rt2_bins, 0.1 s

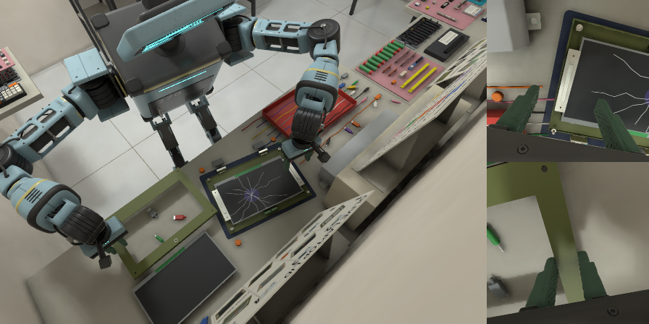R 500 -414 55, 0 -1 -100, 18 -98 1, 26. L 565 200 97, 0 0 -100, -9 -100 0, 70. Base. Camera 899 -174 907, -45 24 -86, 52 86 -4

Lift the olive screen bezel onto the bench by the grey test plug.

0 128 124 119 128 128 128 255 128 128 128 128 128 128 92 128 128 128
